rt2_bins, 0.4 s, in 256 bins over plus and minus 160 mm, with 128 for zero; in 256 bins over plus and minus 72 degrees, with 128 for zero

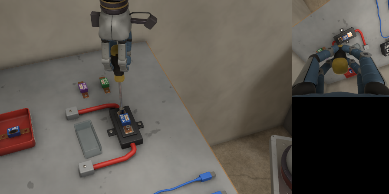R 848 -21 216, 0 0 -100, -11 99 0, 6, tips 19 -11 145, 18 11 145, -18 12 145, -18 -12 145. Base. Camera 643 572 715, 16 -69 -70, -97 -23 0

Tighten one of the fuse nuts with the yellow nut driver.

0 128 128 128 128 128 37 255 128 122 131 128 138 133 128 138 133 128 118 133 128 128 128
